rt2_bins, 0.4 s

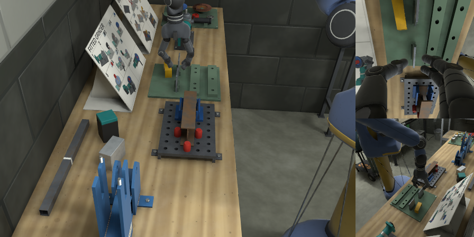R 360 -762 121, -5 4 -100, -80 59 6, 32, tips 0 -28 177, 15 26 178, -15 26 178. Camera 1110 359 868, -45 -66 -61, -84 54 3

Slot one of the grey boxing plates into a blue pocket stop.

0 128 128 120 128 128 128 202 128 128 128 128 128 128 128 128 128
